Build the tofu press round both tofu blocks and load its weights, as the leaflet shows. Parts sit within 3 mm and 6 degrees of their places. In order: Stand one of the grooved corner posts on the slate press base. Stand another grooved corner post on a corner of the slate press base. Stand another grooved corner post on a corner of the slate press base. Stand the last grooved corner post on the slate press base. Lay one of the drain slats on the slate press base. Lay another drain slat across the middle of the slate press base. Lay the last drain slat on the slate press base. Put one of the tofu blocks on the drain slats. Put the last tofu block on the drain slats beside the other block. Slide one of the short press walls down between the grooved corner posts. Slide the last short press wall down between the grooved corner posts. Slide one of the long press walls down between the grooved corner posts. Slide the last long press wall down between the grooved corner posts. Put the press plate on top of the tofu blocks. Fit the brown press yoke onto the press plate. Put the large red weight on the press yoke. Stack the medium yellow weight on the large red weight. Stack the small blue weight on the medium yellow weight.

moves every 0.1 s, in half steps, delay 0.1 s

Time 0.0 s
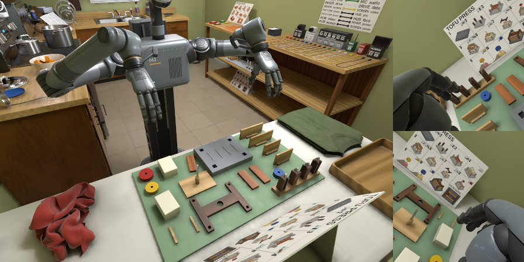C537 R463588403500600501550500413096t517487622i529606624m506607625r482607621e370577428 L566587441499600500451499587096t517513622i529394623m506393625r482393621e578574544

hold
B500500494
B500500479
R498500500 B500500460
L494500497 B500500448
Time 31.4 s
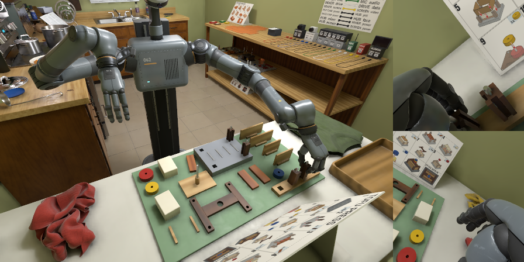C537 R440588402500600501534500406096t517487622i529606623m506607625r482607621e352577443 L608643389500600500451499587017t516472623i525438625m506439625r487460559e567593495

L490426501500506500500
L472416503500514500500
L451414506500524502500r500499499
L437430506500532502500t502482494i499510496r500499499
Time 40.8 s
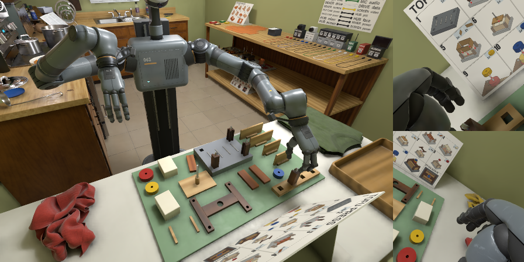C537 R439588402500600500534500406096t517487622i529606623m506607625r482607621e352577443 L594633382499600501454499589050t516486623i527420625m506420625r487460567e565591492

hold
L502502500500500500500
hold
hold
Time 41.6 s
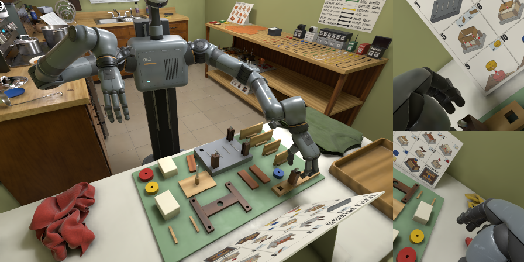C537 R439588402500600500534500406096t517487622i529606623m506607625r482607621e352577443 L595639382500600500451499587042t516483623i526424625m506424625r487460567e564594491

L500526500t500496500i499506500m500506500
L502516500i499506500m500506500
L500512500t500496500i499506500m500506500
Lt500496500i499506500m500506500
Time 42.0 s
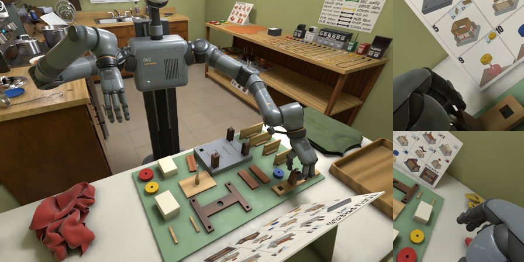C537 R439588402500600500534500406096t517487622i529606623m506607625r482607621e352577443 L595644382499600501452499588031t516479623i525432625m506431625r487460567e563595491

L500504502t500496500i499506500m500506500
Lt500496500i499507500m500506500
L500500500t500496500i499507499m500506499
Lt501500500i500502499m500503499
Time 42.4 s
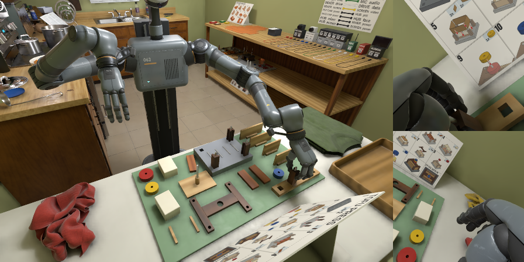C537 R439588402500600500534500406096t517487622i529606623m506607625r482607621e352577443 L595645382500600500452499588022t516475624i525437625m506437625r487460567e563596491

Lt501490498i500506498m500504498r500500499
Lt502479494i499509496m500507496r500500497
Lt503471490i499513495m500510495
Lt503474491i499514495r500500497
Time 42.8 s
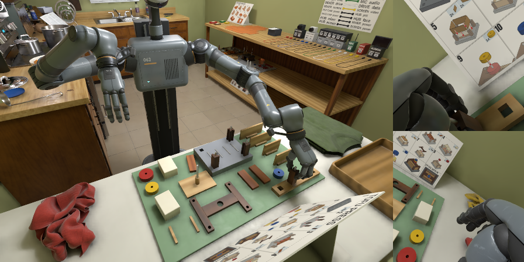C537 R439588402500600500534500406096t517487622i529606623m506607625r482607621e352577443 L595645382500600500452499588018t516474624i525439625m506440624r487460566e563596491

Lm500512495r500500497
Lt503478494i499513496m500510496r500500497
L500496502t502483496i499511497m500508497r500500497
L500482502r500500497
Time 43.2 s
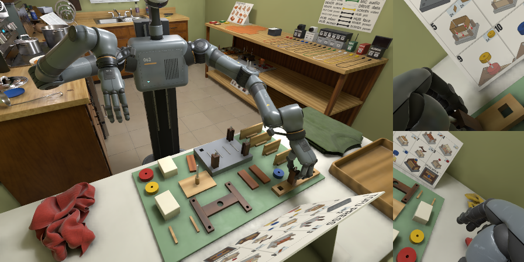C537 R439588402500600500534500406096t517487622i529606623m506607625r482607621e352577443 L595645382500600500452499588017t516473623i525439625m506439624r487460561e563596491

L498464502t502482495
L494444503500502500500r500499498
L487430507500506500500
L465428515500518500500
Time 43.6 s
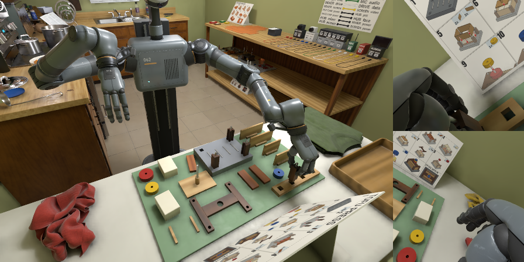C537 R439588402500600501534500406096t517487622i529606623m506607625r482607621e352577443 L594636382500600500453500588017t516473623i525439625m506439624r487459558e565592493

L443436527500530500500t503482495r500499498
L433450534500534500500t503481494i499511496m500509496e528484543
L429464534502536502500t503478493i499513495m500510496r500499499e523484540
L427476534502538502500t503476492i499514495m500511495e519488536
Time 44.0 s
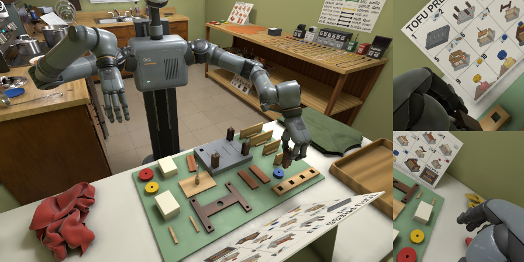C537 R439587402500600501534500406096t517487622i529606623m506607625r482607621e352577443 L582623388500600500473500596017t516473623i525439625m506439624r487458557e571589502

L427484532502538502500t504474491i499515494r500499500
L427490534502536500500m500511495
L427492534500536500500
L427494534500538502500
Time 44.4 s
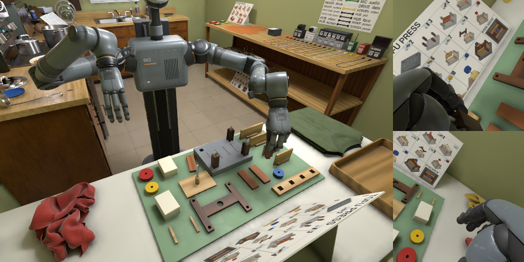C537 R439588402500600501534500406096t517487622i529606623m506607625r482607621e352577443 L566620395501600500501500600017t516472623i525440625m506440624r486457556e574588509

L427498534502538502500
L427502534502538502500
L427504532502538502500
L427504532500536502500
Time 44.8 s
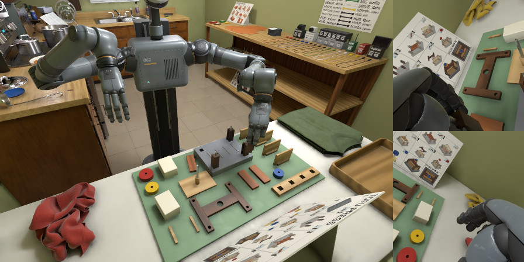C537 R439587402500600501534500406096t517487622i529606623m506607625r482607621e352577443 L552619402500600500526500597016t516472623i525440625m506440624r486457556e575588512

L427506534500536500500
L429510534500538500500t503478493i499513495m500510496
L429512532502538502500t503476492i499514495m500511495
L427514532502536502500t504475491
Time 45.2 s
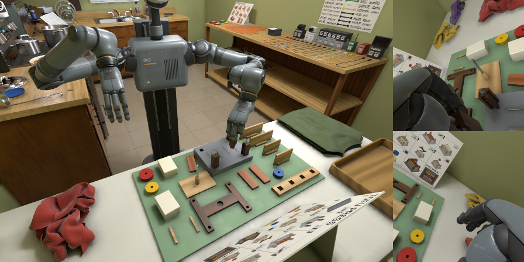C537 R439587402500600500534500406096t517487622i529606623m506607625r482607621e352577443 L534621410500600500555500584017t516472623i525439625m506440625r486457556e575590513

L429516534500536500500i499515495
L429520534500536500500t503478493i499513495m500510496
L429524532502536500500t503481494m500509496e493510485
L431530530502534502500t502483495i499512496m500508497
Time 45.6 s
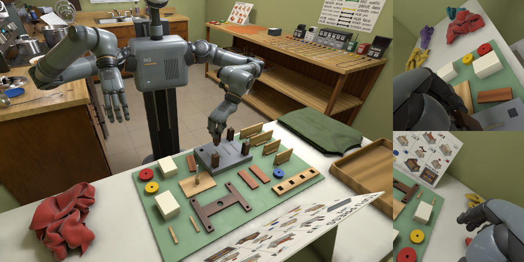C537 R439587402500600500534500406096t517487622i529606623m506607625r482607621e352577443 L518625418500600500575500566017t516472623i525439625m506439625r486457556e574593511

L437536529500532502500t503481495
L458536520500522500500t502482495i499511496
L477530510500512500500
L491518505
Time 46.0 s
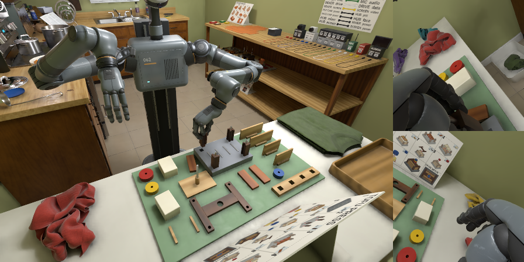C537 R439588402500600500534500406096t517487622i529606623m506607625r482607621e352577443 L507632423500600500587500549017t516473623i525439625m506439625r486457556e572597510

hold
hold
hold
L500504500502500498500
L498510498503500494500
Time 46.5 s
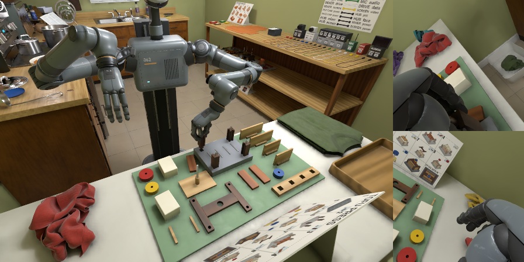C537 R439588402500600500534500406096t517487622i529606623m506607625r482607621e352577443 L506634423500600500588500548017t516473623i525439625m506439625r486457556e572597509

L498512498
L500510498500500498500
L500508500
L500508500
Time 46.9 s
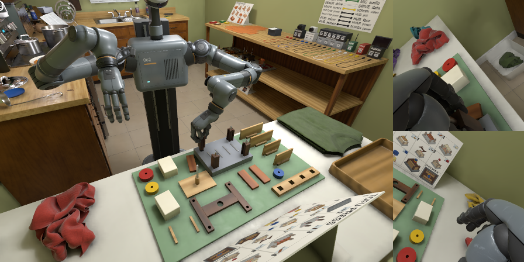C537 R439588402500600500534500406096t517487622i529606623m506607625r482607621e352577443 L506636423502600501588497548017t516473623i525439625m506439625r486457556e572597509

L500508500
L500508500
L500508500
L500506502
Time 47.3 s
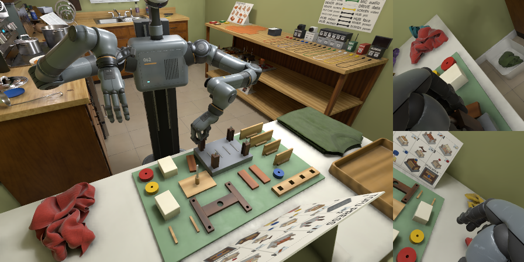C537 R439588402500600500534500406096t517487622i529606623m506607625r482607621e352577443 L506638423502600501588497548017t516473623i525439625m506439625r486457556e571598509

L500504502
hold
hold
hold
